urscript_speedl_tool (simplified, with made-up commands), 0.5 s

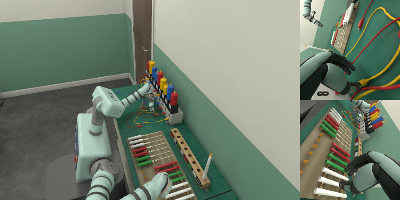R 78 899 494, 19 98 -3, 12 0 99, 21, tips 13 22 104, 20 56 105, 6 56 105. L 36 1039 1222, 37 93 -10, -1 11 99, 28, tips 13 -19 105, 20 -59 105, 5 -60 105. Base. Camera 1076, 0 60 80, 100 0 0

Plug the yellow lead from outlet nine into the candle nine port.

right: speedl(in_tool([0.000, -0.001, 0.000, 0.00, 0.00, 0.00]), a=5)
right: rq_move(188)
right: set_thumb([0.000, 0.000, 0.000])
right: set_index([0.000, 0.000, 0.000])
right: set_middle([0.000, 0.000, 0.000])
left: speedl(in_tool([-0.001, 0.011, 0.050, 0.00, 0.00, 0.00]), a=5)
left: rq_move(167)
left: set_thumb([0.000, 0.000, 0.000])
left: set_index([0.000, 0.000, 0.000])
left: set_middle([0.000, 0.000, 0.000])
set_base([0.000, 0.000, 0.000])
